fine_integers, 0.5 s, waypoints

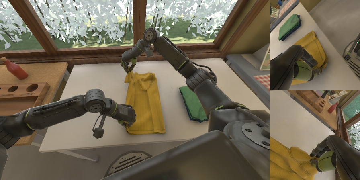R 560 -154 116, 1 7 -100, 29 95 7, 0, tips 15 38 124, 21 52 126, 3 51 125, -13 47 122, -28 49 109. L 282 -55 33, 0 4 -100, 28 96 4, 0, tips 15 -37 125, 19 -53 126, 4 -52 126, -13 -47 122, -28 -49 109. Base. Head -20 52. Camera 94 -26 546, 58 -21 -79, -34 -94 0
55975,-15393,11615,4630,31017,1165,0,1474,3760,12412,2130,5208,12571,309,5113,12524,-1257,4730,12153,-2784,4936,10876,28227,-5454,3317,-4379,-31070,-623,20,1457,-3701,12509,1892,-5262,12616,386,-5180,12599,-1302,-4702,12190,-2797,-4862,10922,0,0,0,-3479,9090

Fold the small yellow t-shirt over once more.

56560,-13593,9798,4327,31046,867,0,1751,5792,11626,1994,3995,12057,398,4541,12238,-1256,4795,12150,-2779,4973,10874,28349,-4811,2967,-3892,-31172,-609,17,1686,-6065,11625,1941,-3684,11984,446,-4479,12255,-1298,-4682,12181,-2787,-4934,10920,8,-83,-1,-3481,9090
